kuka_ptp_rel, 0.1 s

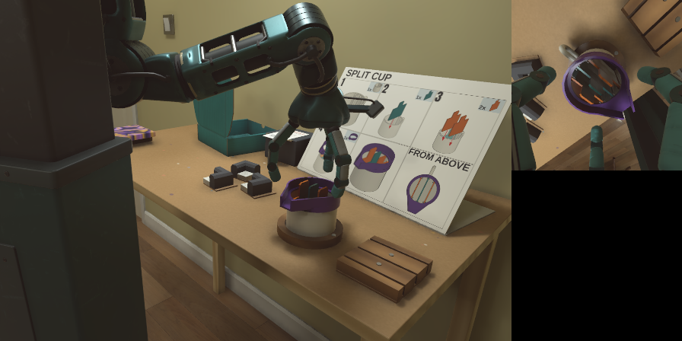R joints 76 -4 115 34 -87 126, 216 -279 112, 1 0 -100, -96 29 -1, 113, tips 0 -64 152, 56 32 152, -56 32 152. Torso joints 812. Base. Camera -397 -348 341, 90 26 -34, 28 -96 2

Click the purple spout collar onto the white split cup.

PTP_REL {A1 0.66, A2 -1.20, A3 5.08, A4 0.38, A5 -3.52, A6 1.71}
